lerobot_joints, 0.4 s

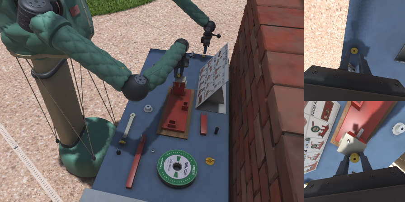R joints 66 18 -90 95 66 -85 -57, 701 103 170, 0 -1 -100, -72 -70 1, 32. L joints 75 51 -111 63 96 -57 13, 853 587 64, 0 0 -100, -1 -100 0, 25. Torso joints 869. Base. Camera 801 -1126 1131, -15 70 -70, 98 22 0
{"right_j1.pos": 66.1, "right_j2.pos": 18.3, "right_j3.pos": -89.8, "right_j4.pos": 94.9, "right_j5.pos": 66.2, "right_j6.pos": -84.9, "right_j7.pos": -56.6, "right_grip.pos": 29, "left_j1.pos": 75.1, "left_j2.pos": 50.7, "left_j3.pos": -110.6, "left_j4.pos": 63.4, "left_j5.pos": 95.6, "left_j6.pos": -56.8, "left_j7.pos": 12.7, "left_grip.pos": 23, "t1.pos": 869.0, "forward.pos": 0.0, "left.pos": 0.0, "turn_left.pos": 0.0}

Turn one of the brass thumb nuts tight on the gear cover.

{"right_j1.pos": 70.8, "right_j2.pos": 18.0, "right_j3.pos": -95.7, "right_j4.pos": 94.9, "right_j5.pos": 69.9, "right_j6.pos": -80.4, "right_j7.pos": -106.5, "right_grip.pos": 29, "left_j1.pos": 75.0, "left_j2.pos": 50.6, "left_j3.pos": -110.6, "left_j4.pos": 63.4, "left_j5.pos": 95.6, "left_j6.pos": -56.8, "left_j7.pos": 12.6, "left_grip.pos": 23, "t1.pos": 869.7, "forward.pos": 0.0, "left.pos": 0.0, "turn_left.pos": 0.0}
